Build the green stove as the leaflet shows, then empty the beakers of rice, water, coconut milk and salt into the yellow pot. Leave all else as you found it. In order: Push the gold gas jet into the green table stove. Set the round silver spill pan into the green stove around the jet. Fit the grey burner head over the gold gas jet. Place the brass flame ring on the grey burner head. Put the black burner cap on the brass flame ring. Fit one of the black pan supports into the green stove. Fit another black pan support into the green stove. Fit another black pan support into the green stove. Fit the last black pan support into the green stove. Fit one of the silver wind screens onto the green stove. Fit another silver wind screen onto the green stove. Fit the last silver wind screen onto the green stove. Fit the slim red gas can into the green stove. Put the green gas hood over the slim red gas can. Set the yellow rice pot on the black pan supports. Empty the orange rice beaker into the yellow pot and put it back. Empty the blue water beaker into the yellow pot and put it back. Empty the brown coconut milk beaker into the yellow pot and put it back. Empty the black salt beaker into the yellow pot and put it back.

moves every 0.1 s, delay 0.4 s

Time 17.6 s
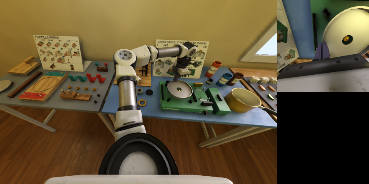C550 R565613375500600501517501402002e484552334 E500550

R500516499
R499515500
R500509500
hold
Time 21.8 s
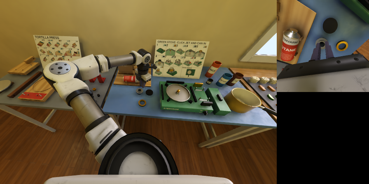C550 R503620367500600501562500421016e437549309 E500550

hold
hold
R500503500500500500540
R500506500500500500540
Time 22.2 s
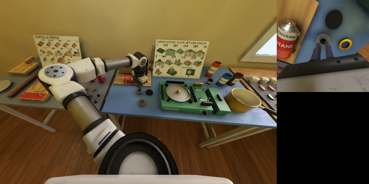C550 R499624366500600500564501423016e434550306 E500550

R500507500500500500540
R501507500500500500540
R501508499500500499540
R501511499500500499537
R500518499
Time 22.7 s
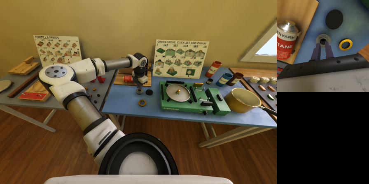C550 R499625367500600500564501423016e434551307 E500550

R500523499
R501516500
hold
R500500500
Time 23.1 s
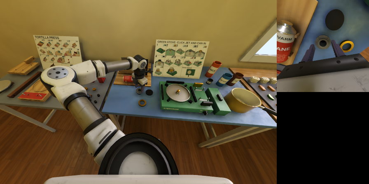C550 R500628366500600500564500423056e433553307 E500550

hold
hold
hold
hold
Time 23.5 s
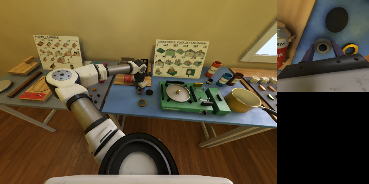C550 R500635366500600500564500423056e433556308 E500550

R500500500500500500460
R500500500500500500460
R500500500500500500460
R500500500500500500460
R500500500500500500460
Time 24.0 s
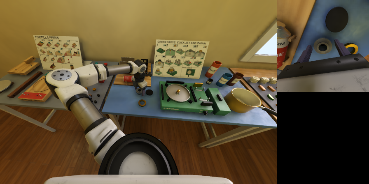C550 R500635366500600501564500423076e433556308 E500550

R500500500500500500490
R500500500500500500490
R500500500500500500490
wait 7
R500493500
R502484500
R512470498500498501500
R524460496499495501500
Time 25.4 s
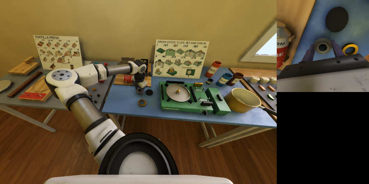C550 R500635366500600501564500423055e433556308 E500550

R538456494499494500500
R547459493500493500500
R555468491500493500500e531489522
R561478490500493500500e534503528
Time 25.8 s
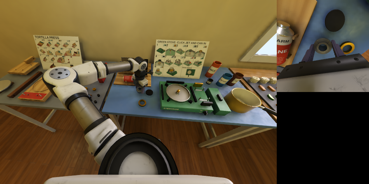C550 R502628366500600500565500424055e434552308 E500550

R564489489500493499500e540505529
R565495489500494500500e546499527
R566498488500494500500
R565500489500494500500
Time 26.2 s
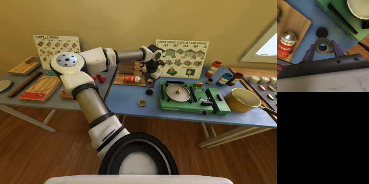C550 R521611363500600500572500430055e445544315 E500550

R558501490500495499500
R548501492500496499500
R528504495
R510508498
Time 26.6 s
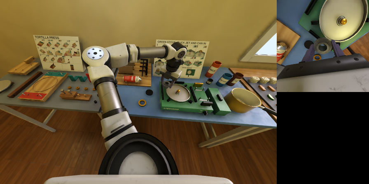C550 R548608358499600500578500437055e464545326 E500550

R500507500
hold
hold
hold
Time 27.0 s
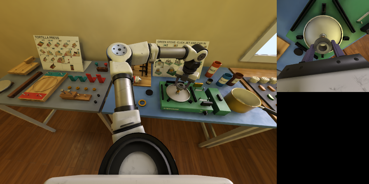C550 R568609355500600500582500442055e481545332 E500550

R499501501501499500500
R499503502
R499508501
R499513500
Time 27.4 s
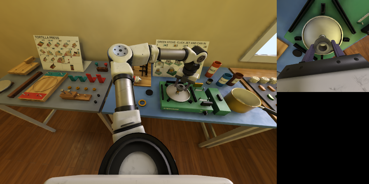C550 R568611355500600500582500442055e481546332 E500550

R500513500
R500509500
hold
hold
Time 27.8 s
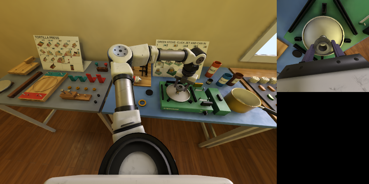C550 R568613355500600501582500443055e481546332 E500550

hold
R500500499
R500501499499500500500
R500503500
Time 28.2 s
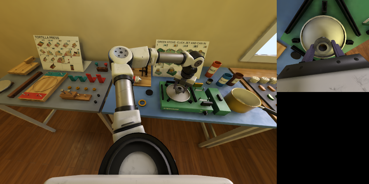C550 R568617355500600501582500443055e481548333 E500550

R500506500
R500509500
R500511499
R500507499
hold
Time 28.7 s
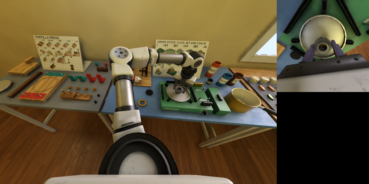C550 R568617355500600500582500443055e481548333 E500550

R500501500
hold
R500501500500500500513
hold
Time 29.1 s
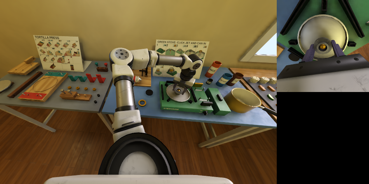C550 R568621355500600500582500443055e481550333 E500550

hold
hold
hold
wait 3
R500486500
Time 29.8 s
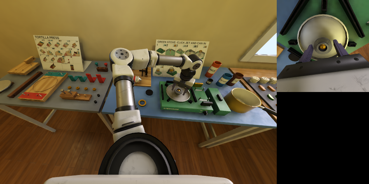C550 R568621355500600500582500443068e481550333 E500550

R498472500
R484470497500495500500
R468477493500490500500e469488488
R454487490499488500500e455504487
R446494489500488500500e447507482
R442501488500487500500
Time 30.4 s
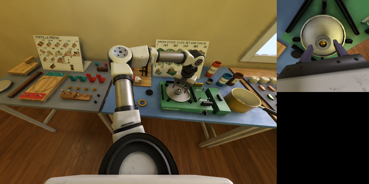C550 R567613355500600500582500443068e481547332 E500550

R442506487500487500500
R443512487499488500500
R444518488499488500500
R446522489499488501500
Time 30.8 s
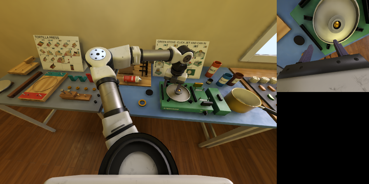C550 R547609350500600501591500459068e463546326 E500550

R448524489500488501500
R455523490500489500500
R464521492500491500500
R480517495
